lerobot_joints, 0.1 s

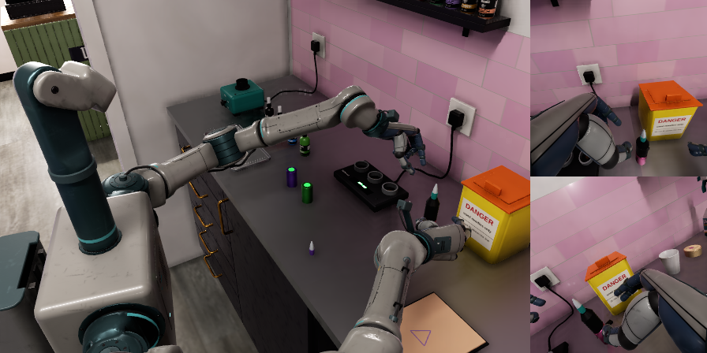R joints 95 29 77 83 20 32 -39, 726 51 124, 37 83 -42, 91 -41 0, 51, tips 15 14 122, 24 81 123, 6 81 123, -9 32 78, -19 33 70. L joints 83 40 120 75 35 82 -134, 737 186 190, 25 -46 -85, -88 -47 -1, 15, tips 15 -24 122, 15 -71 123, 6 -36 87, -9 -31 78, -18 -32 71. Torso joints 779. Camera 218 -593 798, 16 80 -58, 97 -23 -6
{"right_j1.pos": 95.1, "right_j2.pos": 28.7, "right_j3.pos": 76.6, "right_j4.pos": 83.4, "right_j5.pos": 20.0, "right_j6.pos": 32.2, "right_j7.pos": -38.8, "right_grip.pos": 55, "right_thumb_x.pos": 15.1, "right_thumb_y.pos": 14.3, "right_thumb_z.pos": 122.1, "right_index_x.pos": 23.8, "right_index_y.pos": 81.0, "right_index_z.pos": 123.2, "right_middle_x.pos": 6.0, "right_middle_y.pos": 80.6, "right_middle_z.pos": 122.9, "right_ring_x.pos": -8.8, "right_ring_y.pos": 31.6, "right_ring_z.pos": 77.9, "right_little_x.pos": -18.7, "right_little_y.pos": 32.5, "right_little_z.pos": 70.4, "left_j1.pos": 83.4, "left_j2.pos": 40.1, "left_j3.pos": 119.5, "left_j4.pos": 75.1, "left_j5.pos": 35.4, "left_j6.pos": 81.6, "left_j7.pos": -133.5, "left_grip.pos": 16, "left_thumb_x.pos": 15.4, "left_thumb_y.pos": -24.0, "left_thumb_z.pos": 121.8, "left_index_x.pos": 15.1, "left_index_y.pos": -71.2, "left_index_z.pos": 122.7, "left_middle_x.pos": 6.4, "left_middle_y.pos": -36.3, "left_middle_z.pos": 87.2, "left_ring_x.pos": -8.5, "left_ring_y.pos": -31.3, "left_ring_z.pos": 78.4, "left_little_x.pos": -18.4, "left_little_y.pos": -32.3, "left_little_z.pos": 70.6, "t1.pos": 778.7}

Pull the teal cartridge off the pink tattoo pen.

{"right_j1.pos": 94.7, "right_j2.pos": 27.6, "right_j3.pos": 76.6, "right_j4.pos": 82.0, "right_j5.pos": 20.1, "right_j6.pos": 31.8, "right_j7.pos": -38.7, "right_grip.pos": 56, "right_thumb_x.pos": 15.2, "right_thumb_y.pos": 14.0, "right_thumb_z.pos": 122.2, "right_index_x.pos": 23.7, "right_index_y.pos": 82.0, "right_index_z.pos": 123.2, "right_middle_x.pos": 6.0, "right_middle_y.pos": 80.8, "right_middle_z.pos": 123.0, "right_ring_x.pos": -8.8, "right_ring_y.pos": 31.4, "right_ring_z.pos": 77.4, "right_little_x.pos": -18.2, "right_little_y.pos": 32.9, "right_little_z.pos": 70.8, "left_j1.pos": 83.1, "left_j2.pos": 39.6, "left_j3.pos": 119.3, "left_j4.pos": 74.7, "left_j5.pos": 35.2, "left_j6.pos": 81.1, "left_j7.pos": -133.1, "left_grip.pos": 16, "left_thumb_x.pos": 15.5, "left_thumb_y.pos": -23.8, "left_thumb_z.pos": 121.9, "left_index_x.pos": 15.5, "left_index_y.pos": -71.6, "left_index_z.pos": 122.7, "left_middle_x.pos": 6.3, "left_middle_y.pos": -36.3, "left_middle_z.pos": 87.2, "left_ring_x.pos": -8.6, "left_ring_y.pos": -31.2, "left_ring_z.pos": 78.6, "left_little_x.pos": -17.4, "left_little_y.pos": -32.9, "left_little_z.pos": 70.3, "t1.pos": 778.7}
